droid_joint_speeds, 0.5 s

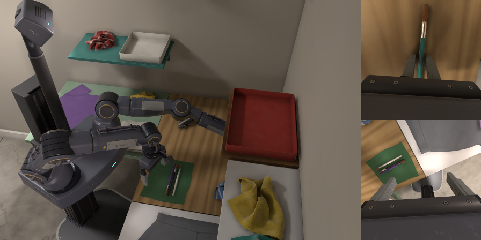R joints -19 44 28 84 -36 74 58, 444 41 1064, 0 0 -100, 0 -100 0, 110. L joints 35 85 43 21 -71 63 88, 652 515 766, 13 16 -98, 97 18 16, 22. Torso joints 568. Base. Camera 998 -572 2154, -41 59 -70, 84 55 -2

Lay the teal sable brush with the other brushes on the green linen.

[0.00, 0.00, 0.00, 0.00, 0.00, 0.00, 0.00, 0.00, 0.00, 0.00, 0.00, 0.00, 0.00, 0.00, 0.00, 0.84, 0.000, 0.000, 0.000, 0.000]
